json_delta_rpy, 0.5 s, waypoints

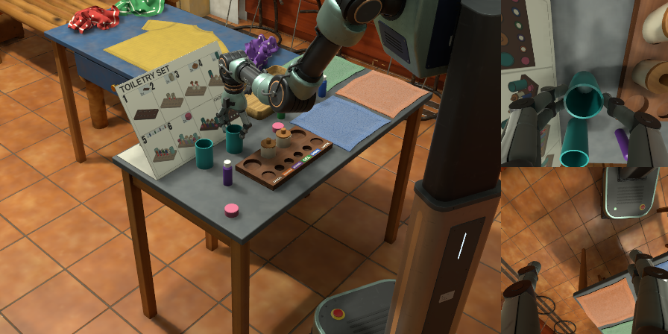R 294 -399 204, 0 0 -100, 0 100 0, 126, tips 0 -75 146, 12 74 147, -12 74 147. L 507 350 74, 0 0 -100, -90 -43 0, 46, tips 0 32 145, 12 -31 146, -12 -31 146. Base. Camera -974 910 1117, 74 -31 -60, -38 -93 1

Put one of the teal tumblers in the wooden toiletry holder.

{"right": {"position": {"x": -0.3, "y": -0.5, "z": 0.0}}, "left": {"position": {"x": -3.8, "y": -0.5, "z": 31.5}, "rotation": {"roll": -0.1, "pitch": 0.2, "yaw": 0.2}, "grip": 0.25, "thumb": {"thumb_x": 0.0, "thumb_y": -12.8, "thumb_z": -2.9}, "index": {"index_x": 0.0, "index_y": 10.5, "index_z": -2.0}, "middle": {"middle_x": 0.0, "middle_y": 10.6, "middle_z": -1.9}}, "base": {"forward": -0.3, "left": 0.3, "turn_left": 0.0}}
